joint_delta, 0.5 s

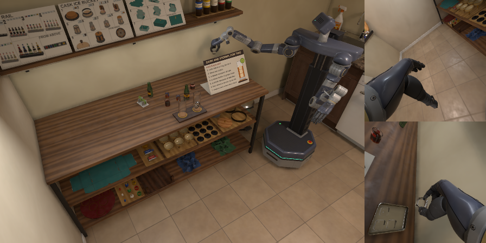R joints 71 83 -37 46 36 -77 -13, 451 -754 217, -11 -24 -96, 83 -56 4, 15, tips 15 27 124, 15 69 125, 7 45 63, -10 42 56, -22 42 50. L joints -5 20 45 128 13 -115 -34, 380 311 63, 0 -4 -100, -100 4 -1, 96, tips 15 12 123, 21 -106 124, 4 -106 125, -13 -107 122, -28 -104 102. Torso joints 553. Base. Camera 2005 859 1328, -43 -61 -67, -80 60 -3

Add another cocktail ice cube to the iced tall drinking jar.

R408621492446510427548485t500511498i501489497m500500500r500500500l500500500 L499498501500501501500500 B500500500
